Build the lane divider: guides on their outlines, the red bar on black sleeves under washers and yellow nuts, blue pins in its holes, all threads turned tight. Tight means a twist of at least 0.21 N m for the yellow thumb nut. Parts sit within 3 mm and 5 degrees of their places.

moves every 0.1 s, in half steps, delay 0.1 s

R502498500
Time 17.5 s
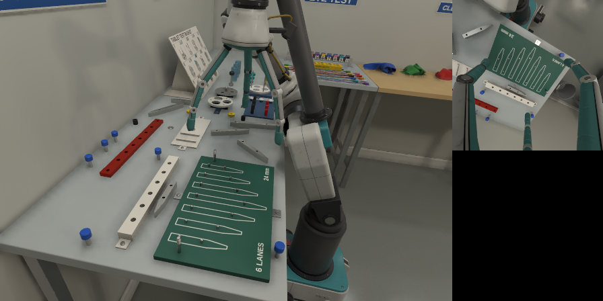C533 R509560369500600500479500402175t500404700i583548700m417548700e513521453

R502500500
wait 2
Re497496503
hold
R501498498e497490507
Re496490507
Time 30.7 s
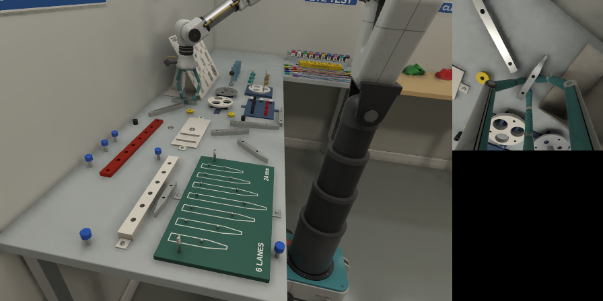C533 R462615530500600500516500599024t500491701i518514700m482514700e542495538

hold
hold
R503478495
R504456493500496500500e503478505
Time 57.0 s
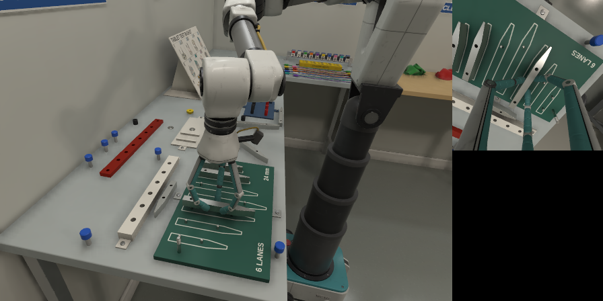C533 R500609360501600504482504402023t500488701i517511700m482511700e512510444

hold
hold
R502496501500498500500
R503500503500496498500
R503502505
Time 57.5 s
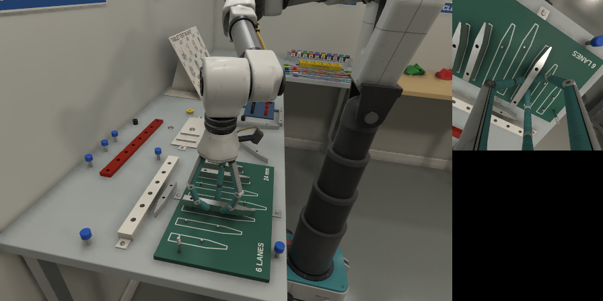C533 R500609360501600504482504402023t500488701i517511700m482511700e512510445

R503506503
R502508501
R502508500
R502508500
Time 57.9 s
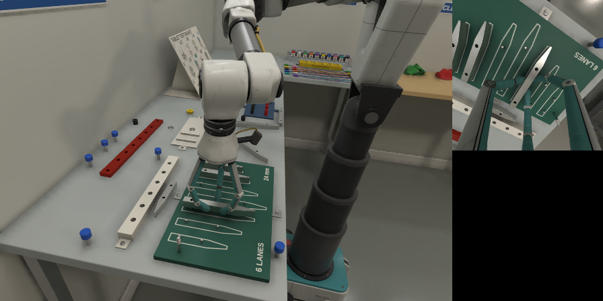C533 R500610360501600504484504401023t500488701i517511700m482511700e512511445

R502510501
R502508501
hold
hold
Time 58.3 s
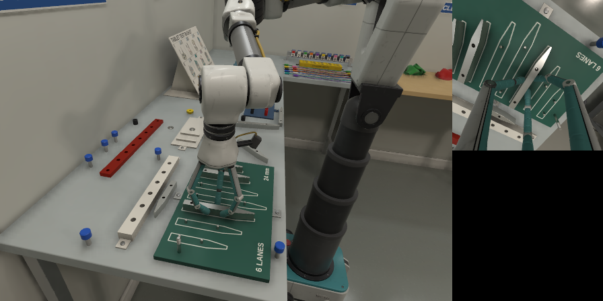C533 R500612360502600504484504401023t500488701i517511700m482511700e513512445

hold
Rt500490499i507504500m493504500
Rt500493498i511507500m489507500
Rt500494498i511506500m488506500
R502498501t500492500i508504500m492504500
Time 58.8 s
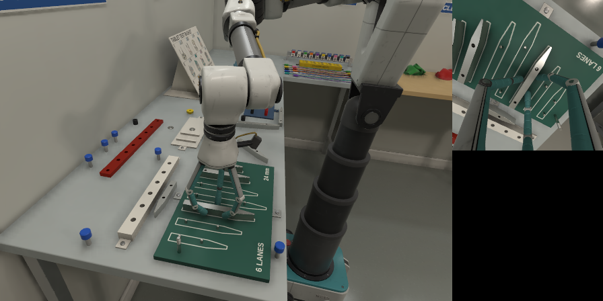C533 R500612361501600504484504401039t500481700i525516700m474515700e513512445

Rt500496501i500499500m501499500
R502500500t500499501i497497500m504498500
Rt500503500i496497500m505497500
hold
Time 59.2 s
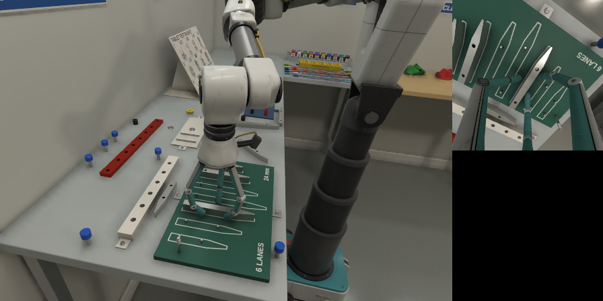C533 R500612361501600504484504401043t500478700i527516700m473516700e513512445

hold
Rt500501500
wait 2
R502476500
R502454500
R502438500
